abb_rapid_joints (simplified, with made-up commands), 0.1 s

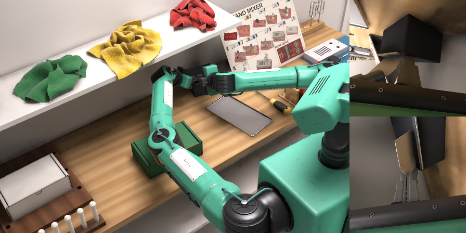R joints 80 25 -85 88 -160 69 -6, 811 -94 120, 89 -6 -45, -44 12 -89, 0. L joints 80 3 -76 35 -64 49 -56, 856 -83 90, 29 -78 -55, 94 34 1, 0. Torso joints 575. Base. Camera -438 685 1211, 67 -35 -66, -51 -86 -6
T_ROB_R: MoveAbsJ [80.3,25.1,-84.9,88.3,-160.0,69.5,-6.4], v10, fine, tool0;
T_ROB_R: g_MoveTo 0.0;
T_ROB_L: MoveAbsJ [80.4,3.2,-75.6,35.2,-63.6,49.5,-56.3], v10, fine, tool0;
T_ROB_L: g_MoveTo 0.0;
Set_torso [575.3];
Set_base [0.0,0.0,0.0];

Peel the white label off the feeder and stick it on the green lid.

T_ROB_R: MoveAbsJ [80.7,25.8,-84.6,89.6,-159.4,70.1,-6.7], v60, fine, tool0;
T_ROB_R: g_MoveTo 0.1;
T_ROB_L: MoveAbsJ [80.1,2.3,-76.1,33.5,-63.9,50.1,-56.7], v100, fine, tool0;
T_ROB_L: g_MoveTo 0.1;
Set_torso [574.3];
Set_base [0.2,0.0,0.0];
